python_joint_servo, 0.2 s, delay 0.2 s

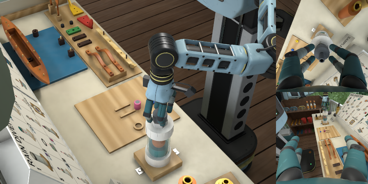R joints -29 56 53 117 -47 93 -148, 335 -316 333, 20 89 -41, 97 -23 -2, 112, tips 19 -66 131, 19 66 131, -19 66 131, -19 -66 131. L joints 76 53 -64 84 -100 103 62, 532 323 222, 0 0 -100, 83 56 0, 36, tips 18 26 131, 19 -26 131, -19 -26 131, -19 27 131. Torso joints 704. Base. Camera 1013 951 1080, -39 -60 -70, -84 55 0
right.servo_j([-0.506, 0.969, 0.932, 2.040, -0.816, 1.621, -2.586])
right.gripper.move(0.112)
right.move_thumb(0.019, -0.066, 0.131)
right.move_index(0.019, 0.066, 0.131)
right.move_middle(-0.019, 0.066, 0.131)
right.move_ring(-0.019, -0.066, 0.131)
left.servo_j([1.327, 0.918, -1.126, 1.461, -1.752, 1.797, 1.079])
left.gripper.move(0.036)
left.move_thumb(0.018, 0.026, 0.131)
left.move_index(0.019, -0.026, 0.131)
left.move_middle(-0.019, -0.026, 0.131)
left.move_ring(-0.019, 0.027, 0.131)
torso.move(0.704)
base.move(0.000, 0.000, 0.000)

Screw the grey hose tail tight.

right.servo_j([-0.505, 0.971, 0.934, 2.040, -0.814, 1.622, -2.584])
left.servo_j([1.349, 0.921, -1.154, 1.457, -1.736, 1.789, 0.963])
left.gripper.move(0.015)
left.move_thumb(0.018, 0.015, 0.131)
left.move_index(0.019, -0.015, 0.131)
left.move_middle(-0.019, -0.014, 0.131)
left.move_ring(-0.019, 0.014, 0.131)
torso.move(0.703)
